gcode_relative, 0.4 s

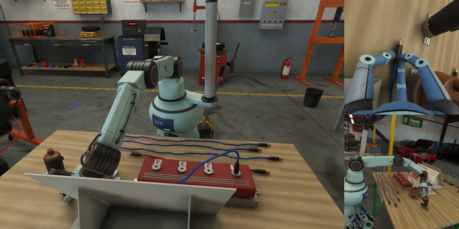R 644 45 20, 5 -65 -76, -97 -21 11, 7, tips 0 -24 145, 5 0 146, -5 2 146. Base. Camera 900 594 555, -76 -48 -44, -53 85 -1

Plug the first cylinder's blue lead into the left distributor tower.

G91 G1 X1.4 Y2.8 Z41.7 A1.4 B-6.2 C0.5 S14.4
M100 (thumb) 0.0 -5.9 3.7
M100 (index) 6.7 4.5 7.7
M100 (middle) -7.1 3.7 7.7
